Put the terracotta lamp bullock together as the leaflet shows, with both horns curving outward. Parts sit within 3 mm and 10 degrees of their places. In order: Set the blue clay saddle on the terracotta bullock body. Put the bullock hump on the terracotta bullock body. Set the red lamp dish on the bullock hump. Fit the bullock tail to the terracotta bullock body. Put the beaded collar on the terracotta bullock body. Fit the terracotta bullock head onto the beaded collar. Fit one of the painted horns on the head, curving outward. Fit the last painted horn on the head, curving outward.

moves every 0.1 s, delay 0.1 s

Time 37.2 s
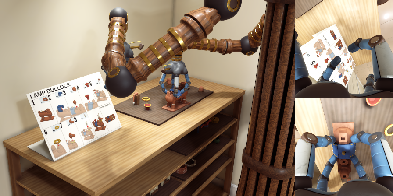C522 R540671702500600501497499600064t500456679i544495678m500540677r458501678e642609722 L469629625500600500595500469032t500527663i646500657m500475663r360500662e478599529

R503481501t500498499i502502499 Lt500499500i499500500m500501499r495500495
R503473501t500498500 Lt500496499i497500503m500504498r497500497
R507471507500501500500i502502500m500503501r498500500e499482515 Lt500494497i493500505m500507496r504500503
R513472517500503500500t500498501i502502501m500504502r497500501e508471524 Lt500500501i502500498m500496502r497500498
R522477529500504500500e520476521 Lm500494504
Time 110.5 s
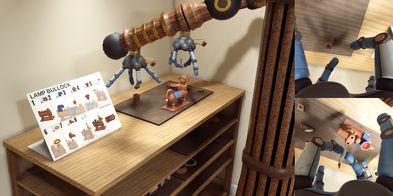C522 R551644721500600500420500441008t500486662i615500677m500513662r384500677e648552750 L484662694500600500532500405053t500536666i644500659m500464666r354500658e469582591

R500513497500499500500
R501507499
hold
R501499499
hold
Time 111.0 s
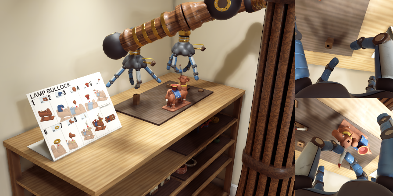C522 R551649719500600500421500438008t500486662i615500677m500513662r384500677e647554750 L484662694500600500532500405053t500536666i644500659m500464666r354500658e469582591

hold
R500500499503499501500
R500501499505499501500
R501501499
R501501499
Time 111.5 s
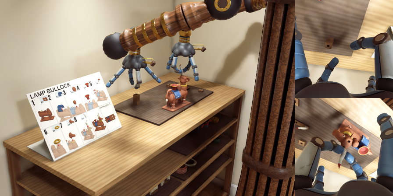C522 R551650719499600503422502438008t500486662i615500677m500513662r384500677e647554750 L484662694500600500532500405053t500536666i644500659m500464666r354500658e469582591

R501503499
R500505499
hold
R501501499
Re496497500
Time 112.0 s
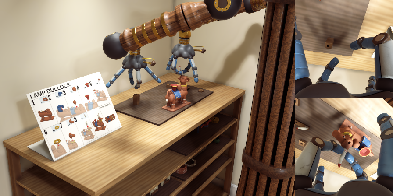C522 R550652720500600504422502438008t500486662i615500677m500513662r384500677e647555749 L484662694500600500532500405053t500536666i644500659m500464666r354500658e469582591

hold
hold
hold
R501502499
R501505499
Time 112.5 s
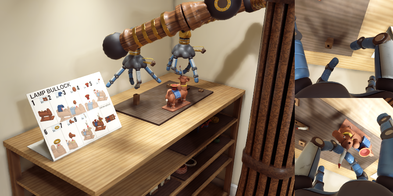C522 R551652720499600504422502438008t500486662i615500677m500513662r384500677e646554750 L484662694500600500532500405053t500536666i644500659m500464666r354500658e469582591

hold
R500500499
hold
hold
Rt500503498m500495497
Rt500501499m500498499
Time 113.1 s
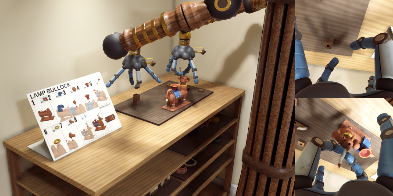C522 R551653720499600504422502438008t500486662i615500677m500513662r384500677e646555749 L484662694500600500532500405053t500536666i644500659m500464666r354500658e469582591

R501498499t500499500m500501500
Rt500499500
Rt500498500m500502500
Rt500498499m500502499
R500494499t500494500i506500497m500506500r495500497
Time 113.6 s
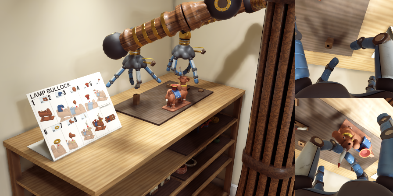C522 R551653720499600504422502438012t500483662i615500677m500515662r384500677e646554749 L484662694500600500532500405053t500536666i644500659m500464666r354500658e469582591

R500488499t500493500i517500491m500509500r483500491
R501479499t500494501i517500490r479500488
R501472499i516500489r484500490
R501466502500502500500i515500489m500502501r487500490
R502465507500504500500r491500493e504480503
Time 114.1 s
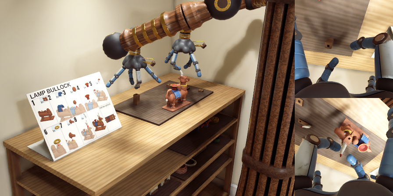C522 R551643720499600504421502438029t500476663i635500666m500524662r363500665e647550750 L484662694500600500532500405053t500536666i644500659m500464666r354500658e469582591

R505469519500509500500i508500494r493500495e509480503
R507476532499514499500
R509486542499517499500r499500499
R510494548499518500500
R511505549499518500500e514506499
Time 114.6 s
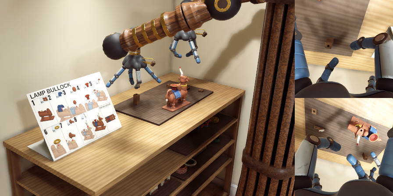C522 R554630736501600503409502458029t500476663i646500658m500525663r355500658e654542751 L484662694500600500532500405053t500536666i644500659m500464666r354500658e469582591

R511515548499518500500r499500499e510508499
R509525543500518501500
R508532538501518501500
R507538531501518500500
R506544525500518500500e495528495
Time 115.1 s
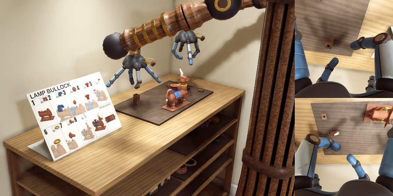C522 R559642760501600501400501491029t500476663i646500658m500525663r354500657e661549751 L484662694500600500532500405053t500536666i644500659m500464666r354500658e469582591

R504548518501518501500e493530494
R503550513501518501500e491532493
R501550507501516501500e489532492
R501550504501513501500e490531491
R501546501501508501500e489529491
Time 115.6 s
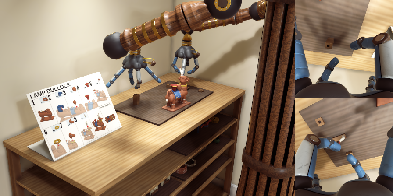C522 R561669769501600499403501524029t500476663i646500658m500525663r354500657e658564747 L484662694500600500532500405053t500536666i644500659m500464666r354500658e469582591

R500541499e487524492
R499533497
R500526498
R500519498501500500500
R500513498
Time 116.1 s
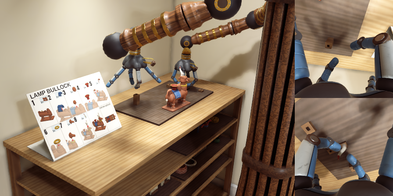C522 R561689770500600500404500528029t500476663i646500658m500525663r354500657e654576743 L484662694500600500532500405053t500536666i644500659m500464666r354500658e469582591

R500506498
hold
hold
hold
R500502499t500505500m500494500
R500504499t500511500m500489500
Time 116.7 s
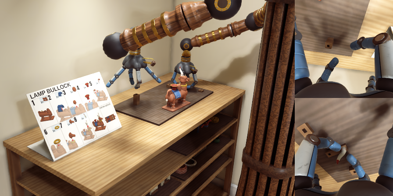C522 R561691769500600500404500528029t500476663i646500658m500525663r354500657e653578742 L484662694500600500532500405053t500536666i644500659m500464666r354500658e469582591

Rt500501499m500498498r501500501
Rt500503498i497500502m500494497r505500504
Rt500504500i500499500m500496500r499500500
Rt500504501i501500499m500497502
Rt500504501i502500498m500497501
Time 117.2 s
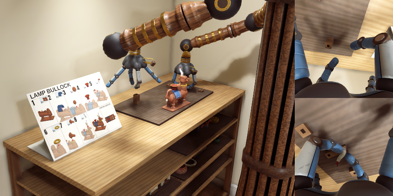C522 R561693769500600500404500528011t500485662i645500658m500515662r356500659e653579742 L484662694500600500532500405053t500536666i644500659m500464666r354500658e469582591

Rt500500499i499500500m500499498r500500501
Rt500502497i495500504m500495496r506500505
Rt500503496i492500506m500493494r507500506
R500493498i492500506r510500508
R501485498t500504498i492500506r506500505e498491504
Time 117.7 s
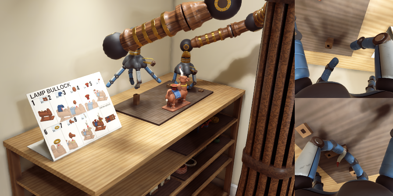C522 R561692769500600500404500528009t500485661i639500663m500514661r363500665e653579742 L484662694500600500532500405053t500536666i644500659m500464666r354500658e469582591

R501477498i492500505r504500503
R500472497500502500500i492500505r502500501
R499471494500506500500i492500505r502500501
R500474490500511500500i493500504m500494496r502500501
R499476486500516500500i493500504r505500503e502493503
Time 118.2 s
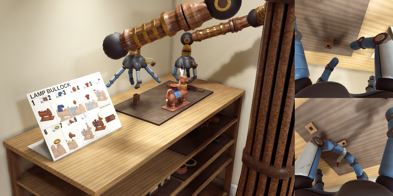C522 R561681768500600501405500533008t500486662i629500670m500514661r370500670e656573744 L484662694500600500532500405053t500536666i644500659m500464666r354500658e469582591

R499477483499518500500i493500504r506500503e501494502
R498478482499519500500e501496501
R498480481500519500500i494500503r505500502
R498480479500519500500i495500503r505500503
R499481478499519500500r506500503
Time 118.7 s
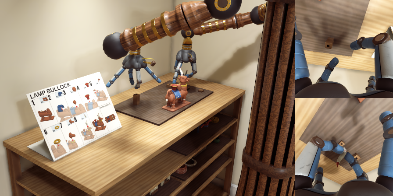C522 R560669760500600501422499562008t500486662i619500675m500514661r377500674e660570745 L484662694500600500532500405053t500536666i644500659m500464666r354500658e469582591

R499482479499519499500
R498482479500519500500e497499501
R498482478500519500500
R499482477499519500500t500504497r502500500
R498483477499519500500
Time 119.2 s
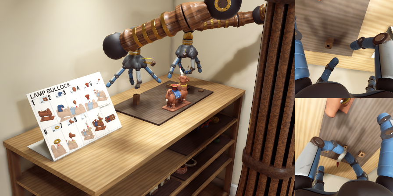C522 R559658748500600501453499588008t500486662i616500677m500514661r383500677e663570745 L484662694500600500532500405053t500536666i644500659m500464666r354500658e469582591

R498484477500519500500
R498485476500519499500e493503499
R498485476499519499500e492503499
R497485475499519500500e493504499
R498486475500519500500e493505499
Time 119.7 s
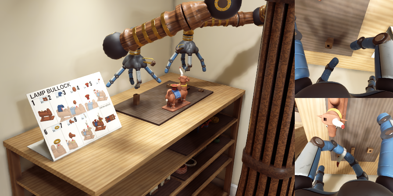C522 R558651737500600500484500599008t500486661i616500677m500514661r385500677e662572745 L484662694500600500532500405053t500536666i644500659m500464666r354500658e469582591

R498487475500519500500e492507498
R498489474500519500500e491508497
R498491473500519500500
R498493474499518500500
R498501476499515500500
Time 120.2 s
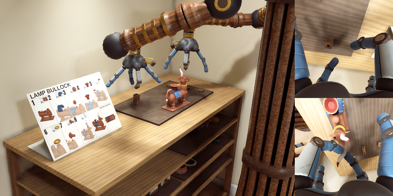C522 R556644723500600501521499598008t500486661i616500677m500514661r385500677e659576743 L484662694500600500532500405053t500536666i644500659m500464666r354500658e469582591

R498509480500511499500
R499513488
R500512495500501500500e498505498
R501507499e499502499
R501502500e499500500
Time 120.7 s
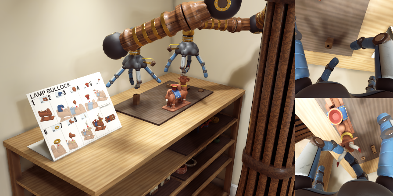C522 R555648715500600500537500593008t500486661i616500677m500514661r385500677e656582741 L484662694500600500532500405053t500536666i644500659m500464666r354500658e469582591

R501500499
hold
hold
R501501499501501499500
R501504499502501497500
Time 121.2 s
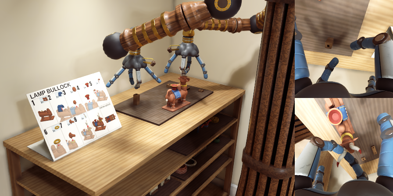C522 R555649715500600500537500593008t500486661i616500677m500514661r385500677e656582741 L484662694500600500532500405053t500536666i644500659m500464666r354500658e469582591

R501505498
R500505498
R501503499
hold
hold
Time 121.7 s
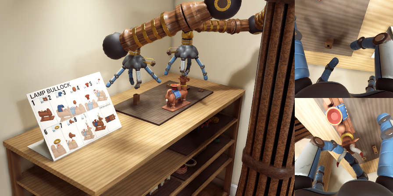C522 R556652715503600502538497592008t500486661i616500677m500514661r385500677e655583740 L484662694500600500532500405053t500536666i644500659m500464666r354500658e469582591

hold
R500502499
R500504499
R500503499
hold
